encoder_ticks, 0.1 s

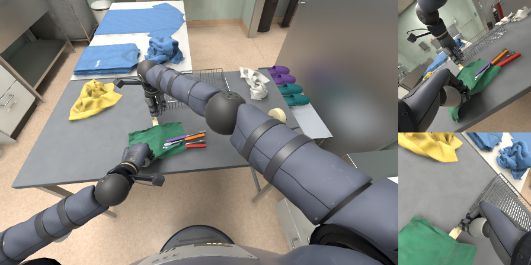R joints 76 -20 -81 22 66 -67 34, 625 136 900, -36 -1 -93, 92 19 -36, 0, tips 13 48 124, 22 49 125, 3 47 126, -13 47 122, -28 49 109. L joints 11 48 -53 136 -10 -70 69, 418 140 888, 29 -11 -95, -95 6 -30, 0, tips 15 -42 125, 22 -52 126, 3 -47 125, -12 -47 121, -27 -49 109. Torso joints 737. Base. Head -6 54. Camera 123 -7 1438, 58 -6 -81, -10 -99 0
2907,1816,1126,2301,2795,1282,2440,0,13,48,124,22,49,125,3,47,126,-13,47,122,-28,49,109,2179,2596,1442,3592,1929,1256,2836,0,15,-42,125,22,-52,126,3,-47,125,-12,-47,121,-27,-49,109,737,0,0,2048,1982,2666

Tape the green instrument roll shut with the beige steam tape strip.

2907,1815,1126,2300,2795,1283,2439,0,17,67,116,19,37,121,5,40,122,-13,47,122,-28,49,109,2143,2595,1434,3601,1873,1259,2855,0,17,-63,115,20,-38,121,4,-41,122,-12,-47,121,-27,-49,109,737,0,0,2048,1980,2665
